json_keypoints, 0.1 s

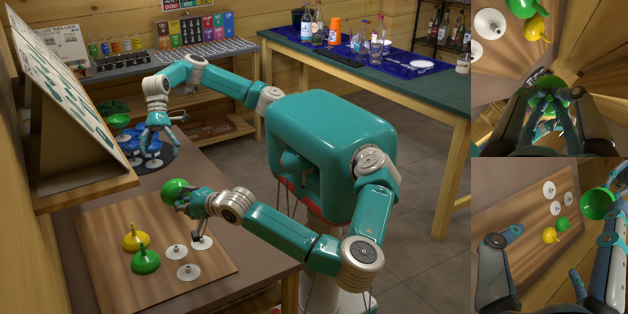R 522 -166 233, 23 54 -81, 89 21 40, 100, tips 0 -57 123, 96 0 108, 0 57 123, -94 0 110. L 538 72 203, 36 -87 -35, 93 34 12, 11, tips 0 13 122, 12 0 123, 0 -11 122, -11 0 122. Base. Camera 802 993 871, -37 -79 -49, -89 45 -5
{"right": {"points": [493.9, -230.8, 329.8, 468.5, -178.2, 209.0, 575.3, -152.9, 257.1], "thumb": [0.0, -56.6, 123.1], "index": [96.4, 0.0, 108.4], "middle": [0.0, 56.6, 123.3], "ring": [-94.3, 0.0, 110.3]}, "left": {"points": [495.4, 176.3, 245.1, 552.8, 77.7, 204.9, 524.2, 67.3, 201.3], "thumb": [0.0, 13.2, 122.0], "index": [12.2, 0.0, 122.7], "middle": [0.0, -10.9, 122.2], "ring": [-11.3, 0.0, 122.4]}, "base": [0.0, 0.0, 0.000]}

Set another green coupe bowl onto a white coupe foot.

{"right": {"points": [493.4, -182.8, 314.0, 466.6, -108.2, 205.7, 573.4, -90.8, 257.8], "thumb": [0.0, -57.6, 123.0], "index": [95.8, 0.0, 108.8], "middle": [0.0, 57.2, 123.0], "ring": [-97.1, 0.0, 107.5]}, "left": {"points": [475.8, 170.4, 245.2, 533.9, 71.3, 209.1, 515.8, 62.8, 209.0], "thumb": [0.0, 5.3, 117.5], "index": [-0.8, 2.0, 115.7], "middle": [2.0, -1.9, 118.2], "ring": [-1.4, 2.0, 117.0]}}
